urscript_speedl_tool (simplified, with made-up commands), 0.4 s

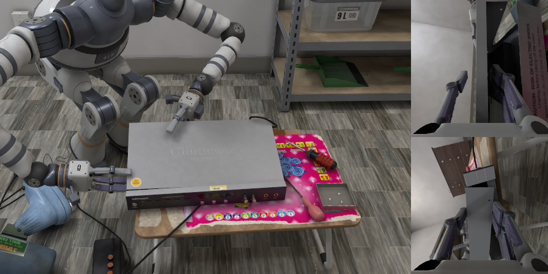R -226 800 863, 98 18 12, -20 95 24, 52. L -102 751 1000, -40 20 -90, -5 97 24, 50. Camera 1133, 0 61 80, 100 0 0

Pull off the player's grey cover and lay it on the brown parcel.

right: speedl(in_tool([0.000, 0.000, 0.000, 0.00, 0.00, 0.00]), a=5)
right: rq_move(166)
left: speedl(in_tool([0.001, -0.002, -0.001, 0.00, 0.00, 0.00]), a=5)
left: rq_move(255)
